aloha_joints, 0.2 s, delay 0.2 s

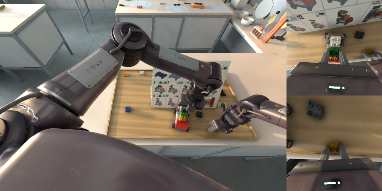R joints 89 45 -123 93 -57 -2 107, 469 -258 29, 0 0 -100, 51 -86 0, 31. L joints 94 -4 -113 74 -69 9 -1, 472 -68 115, 0 0 -100, 17 -99 0, 31. Torso joints 884. Base. Head 24 56. Camera 122 26 683, 51 23 -83, 40 -92 0
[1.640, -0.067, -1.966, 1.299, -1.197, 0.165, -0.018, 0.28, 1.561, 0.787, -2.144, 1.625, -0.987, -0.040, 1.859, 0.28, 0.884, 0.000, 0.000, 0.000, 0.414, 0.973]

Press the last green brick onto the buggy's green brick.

[1.634, -0.073, -1.972, 1.283, -1.193, 0.167, -0.027, 0.17, 1.559, 0.786, -2.144, 1.623, -0.984, -0.039, 1.857, 0.18, 0.884, 0.000, 0.000, 0.000, 0.413, 0.973]
